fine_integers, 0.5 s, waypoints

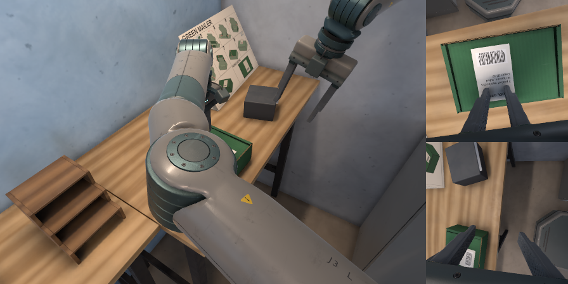R 493 -262 189, 26 -1 -96, -96 5 -26, 90. L 691 -107 83, 0 0 -100, 5 100 0, 30. Base. Camera 353 309 574, 43 -60 -67, -83 -56 -3
49339,-26175,18931,-20289,21343,-2883,9011,69139,-10731,8261,818,31369,5,3044,0,0,0

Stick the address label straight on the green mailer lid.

49645,-26260,18925,-20278,21357,-2873,9011,69089,-10722,7911,831,31446,-7,3044,-3,6,1
